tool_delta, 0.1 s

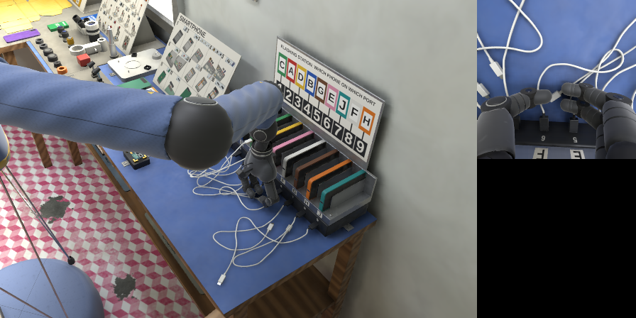R 76 988 949, 0 100 -1, -57 1 82, 14, tips 0 -19 159, 15 17 160, -15 18 160. Base. Camera 1001, 1 66 75, 100 -1 0

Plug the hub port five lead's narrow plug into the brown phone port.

R501500506500500500501t500500500i500500500m500500500
